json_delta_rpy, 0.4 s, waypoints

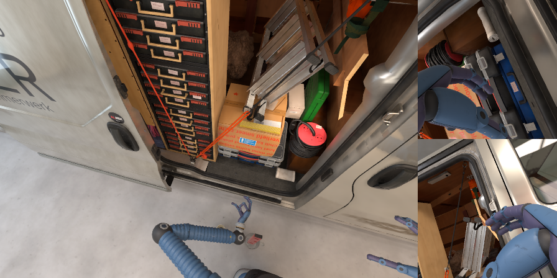R 425 -101 1379, 48 87 -14, 79 -36 49, 116, tips 15 -27 139, 23 111 142, 6 111 142, -11 112 137. L 647 312 567, 81 57 -12, -58 75 -32, 81, tips 15 7 142, 24 -90 142, 6 -90 142, -9 -31 70. Camera 221 346 2085, 48 17 -86, 28 -96 -4

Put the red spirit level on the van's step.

{"right": {"position": {"x": -0.1, "y": 0.2, "z": 0.0}}, "left": {"position": {"x": -126.9, "y": -7.1, "z": -109.8}, "rotation": {"roll": 8.2, "pitch": 5.5, "yaw": -15.5}, "thumb": {"thumb_x": 0.1, "thumb_y": 0.1, "thumb_z": 0.0}, "index": {"index_x": 0.0, "index_y": -0.1, "index_z": 0.0}, "middle": {"middle_x": 0.0, "middle_y": 0.1, "middle_z": -0.2}, "ring": {"ring_x": 0.0, "ring_y": -0.3, "ring_z": -0.3}}}
